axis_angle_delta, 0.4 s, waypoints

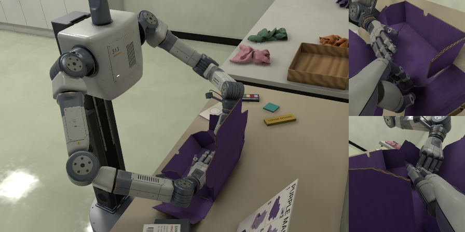R 495 -91 11, -11 51 -85, 6 86 51, 30, tips 56 104 74, 27 144 97, 4 153 102, -18 145 97, -39 121 88. L 520 72 60, 14 14 -98, 6 99 15, 15, tips 15 -33 124, 21 -62 125, 4 -63 125, -12 -63 122, -28 -65 109. Base. Camera 946 -924 964, -45 68 -57, 86 51 -7

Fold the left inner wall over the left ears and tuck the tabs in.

right position: -0.1 0.0 -0.2; rotation: 0.14 0.99 0.09 0.7; gripper: 2.9; thumb: 0.0 0.0 0.0; index: 0.0 0.0 0.0; middle: 0.0 0.0 -0.1; ring: 0.0 0.0 0.0; little: 0.0 0.2 -0.3
left position: 0.0 0.0 -1.1; rotation: -0.64 -0.76 -0.08 0.2; gripper: 1.3; thumb: 0.0 -0.1 0.0; index: 0.0 0.3 0.0; middle: 0.0 0.2 -0.1; ring: 0.0 0.3 0.0; little: 0.0 0.3 0.0
